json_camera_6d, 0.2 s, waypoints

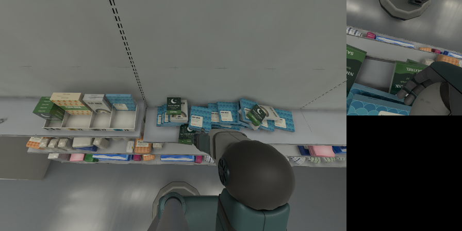R 162 98 798, 35 -48 80, -45 66 60, 33, tips 15 23 124, 21 70 125, 5 70 125. Base. Head 90 62. Camera 890, 0 -47 -88
{"arm": {"position": [0.162, 0.098, 0.798], "rotation": [0.822, 0.570, -0.015, -0.450, 0.665, 0.597], "gripper": 0.033, "thumb": [0.015, 0.023, 0.124], "index": [0.021, 0.070, 0.125], "middle": [0.005, 0.070, 0.125]}, "base": [0.000, 0.000, 0.000], "head": [1.569, 1.081]}

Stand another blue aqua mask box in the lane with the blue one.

{"arm": {"position": [0.163, 0.103, 0.823], "rotation": [0.946, 0.322, -0.031, -0.248, 0.783, 0.571], "gripper": 0.033, "thumb": [0.016, 0.023, 0.124], "index": [0.021, 0.070, 0.125], "middle": [0.005, 0.070, 0.125]}, "base": [0.000, 0.000, 0.001], "head": [1.567, 1.081]}
